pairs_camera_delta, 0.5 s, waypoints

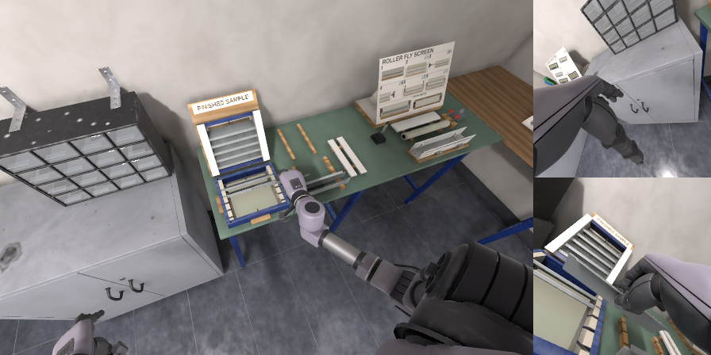R 55 15 880, -18 -1 98, -29 -96 -6, 0, tips 15 41 123, 21 54 125, 5 53 125, -12 42 56, -28 40 51. L -378 378 555, 0 53 85, 74 57 -35, 96, tips 15 12 123, 26 -105 124, 5 -106 125, -16 -106 122, -40 -102 103. Base. Head -48 58. Camera 887, 0 -53 -85

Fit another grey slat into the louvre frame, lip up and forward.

R: position x=-87 y=+57 z=+3 rotation rx=+13.9 ry=-2.7 rz=+0.4 thumb thumb_x=+3 thumb_y=+22 thumb_z=-11 index index_x=-1 index_y=-14 index_z=-5 middle middle_x=+0 middle_y=-10 middle_z=-6 ring ring_x=+0 ring_y=+0 ring_z=+0 little little_x=+0 little_y=+0 little_z=+1 | L: position x=+0 y=+0 z=+0 rotation rx=+0.1 ry=+0.1 rz=+0.0 | base forward=+0 left=+0 turn_left=+0.0 | head pan=+0.1 tilt=+0.0
